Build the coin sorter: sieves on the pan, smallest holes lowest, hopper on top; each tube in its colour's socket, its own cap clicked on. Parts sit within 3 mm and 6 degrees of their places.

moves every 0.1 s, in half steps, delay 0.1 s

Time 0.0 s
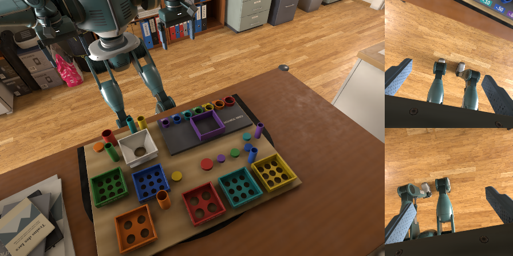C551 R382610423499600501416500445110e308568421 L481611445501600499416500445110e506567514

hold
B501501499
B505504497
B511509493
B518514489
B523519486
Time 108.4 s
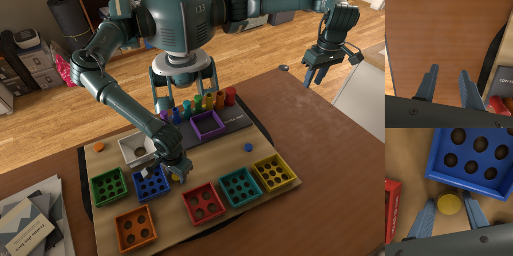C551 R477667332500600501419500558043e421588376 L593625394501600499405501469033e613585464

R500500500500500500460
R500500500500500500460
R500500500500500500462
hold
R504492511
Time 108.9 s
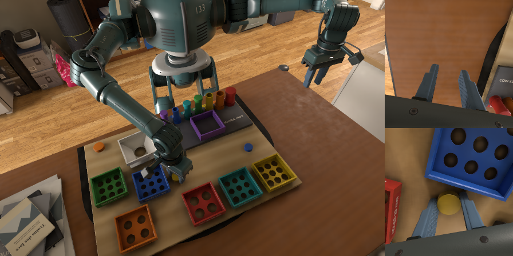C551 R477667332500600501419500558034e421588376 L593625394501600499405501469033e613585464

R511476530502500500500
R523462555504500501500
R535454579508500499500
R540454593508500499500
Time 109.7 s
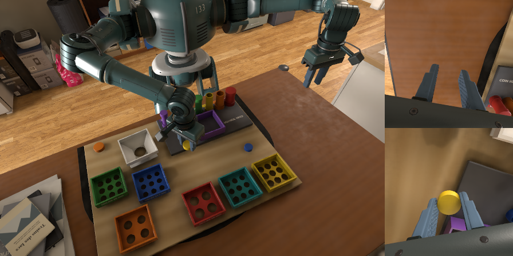C551 R488652360500600508419496558034e420574378 L593625394501600499405501469033e613585464

R543454599510500500500
R543454601508498499500
R541454599508498499500
R541458599508500499500
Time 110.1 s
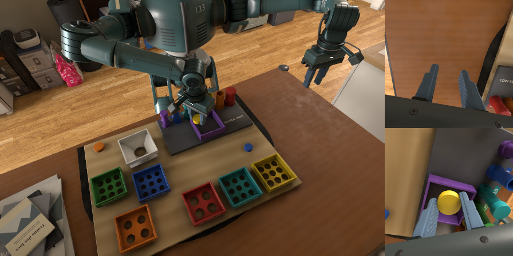C551 R496643378501599513418493557034e424570379 L593625394501600499405501469033e613585464

R543466601510500500500e539474511
R537488588508500499500e539484507
R527514566506500499500e532500502
R516526537504500499500e521510498
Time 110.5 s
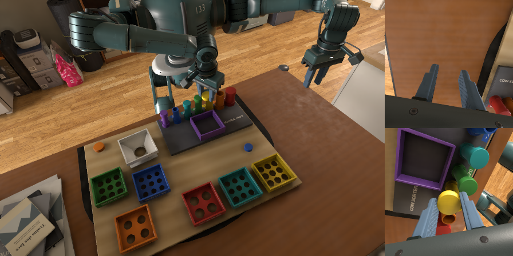C551 R504637398501598519418490557034e431565381 L593625394501600499405501469033e613585464

R506518513
hold
hold
hold
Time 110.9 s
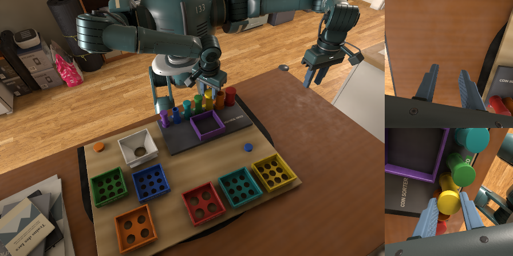C551 R506640403501598520418489556034e434566381 L593625394501600499405501469033e613585464

hold
R499508506
R500514512
R502516513
R503510507
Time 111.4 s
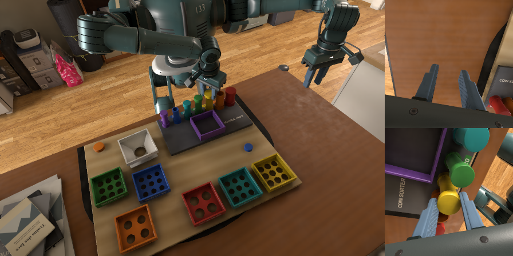C551 R506642405501598520418489556034e435567381 L593625394501600499405501469033e613585464

R501504506
R499502506
R499502504496500499500
R500504502492500501500
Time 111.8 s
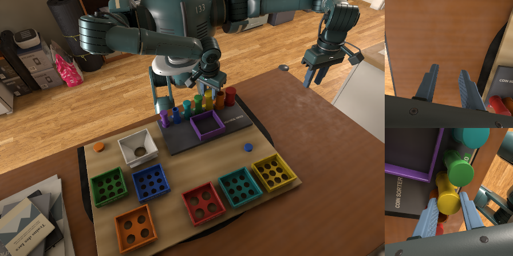C551 R506643406501598519418490557034e435567381 L593625394501600499405501469033e613585464

R501504504486500501500
R502504502481500503500
R500504500477500502500
R499504496479500502500
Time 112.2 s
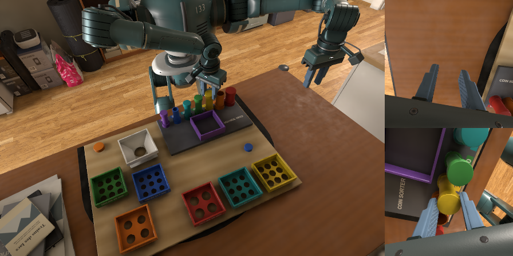C551 R506644406500600507418496558034e439562384 L593625394501600499405501469033e613585464

R498502498488500500500
R500500498
R500500500498500500500
hold
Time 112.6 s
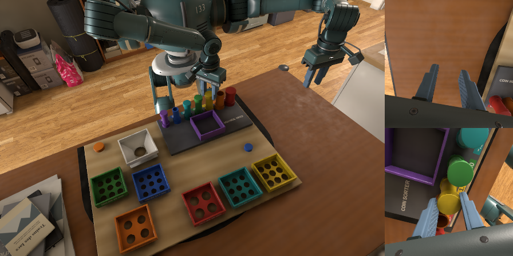C551 R506644406500600501418500558034e440560385 L593625394501600499405501469033e613585464

R500500500
R500500500500500500510
R500500500500500500506
hold
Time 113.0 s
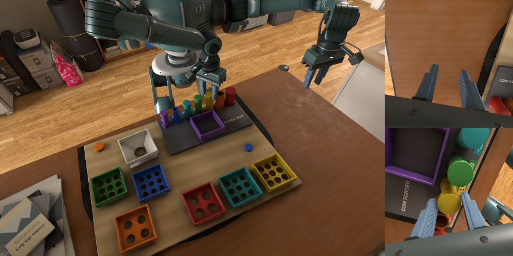C551 R506645406500600500418500558040e441560385 L593625394501600499405501469033e613585464

hold
R500498500
R500486500
R500474500
R500478500
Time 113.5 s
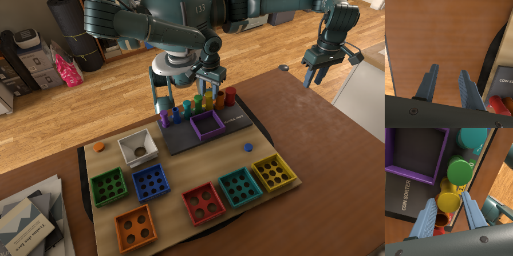C551 R506642406500600500418500558040e440559385 L593625394501600499405501469033e613585464

hold
hold
hold
R500500500502500500479
hold
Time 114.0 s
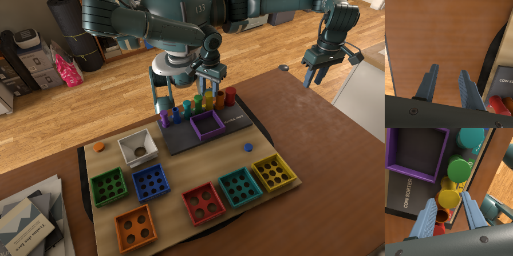C551 R506641406500600501418499558035e439558386 L593625394501600499405501469033e613585464

R500500500500500500500
hold
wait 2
R500504500
R500512500
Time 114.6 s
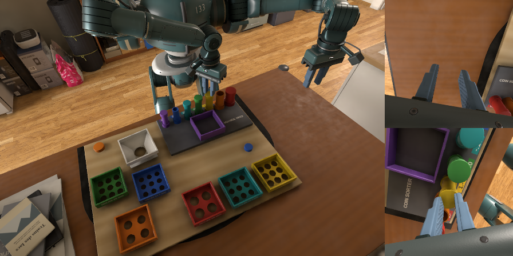C551 R506641406500600501418499558019e439558386 L593625394501600499405501469033e613585464

R500522500
R500528500e510506500
R498536500
R498538500
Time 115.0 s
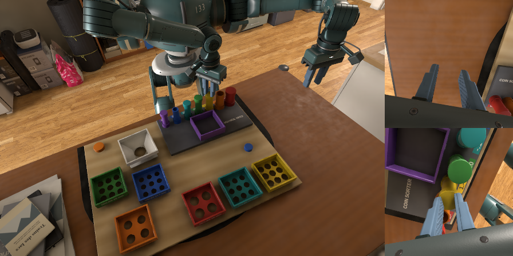C551 R506642406500600500418500558019e440558386 L593625394501600499405501469033e613585464

R498540500
hold
R498528500
R498508500
R498498500
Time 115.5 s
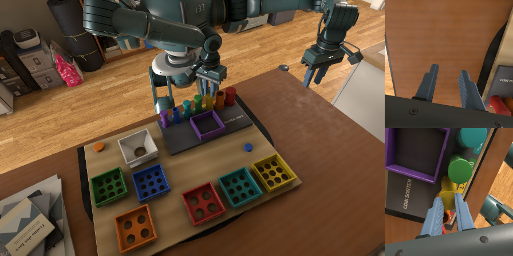C551 R506642406500600500418500558019e440559386 L593625394501600499405501469033e613585464

hold
R500498502
hold
R500498500
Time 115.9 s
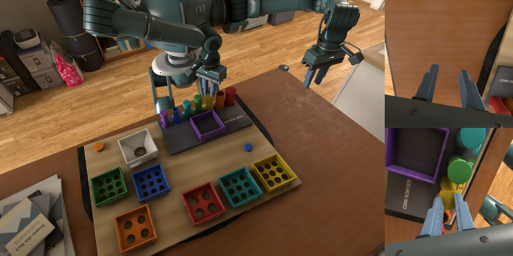C551 R506642406500600501418499558019e440559386 L593625394501600499405501469033e613585464

hold
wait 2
R498500498
hold
hold
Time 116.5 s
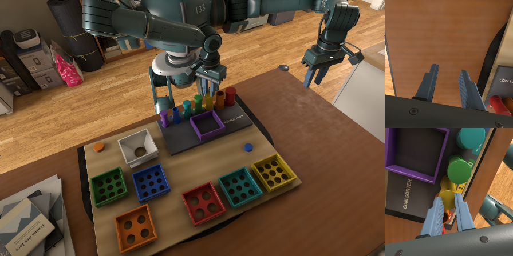C551 R506642405500600501418499558019e439558386 L593625394501600499405501469033e613585464

hold
R483482493500500500528
R462466485
R432472474
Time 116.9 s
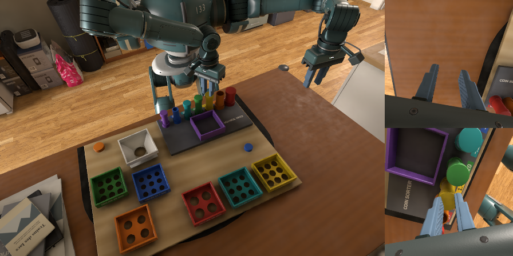C551 R502638404500600501418499558028e435557386 L593625394501600499405501469033e613585464

R407490463e399494498
R394506457e388502502
R394514457
R396518459
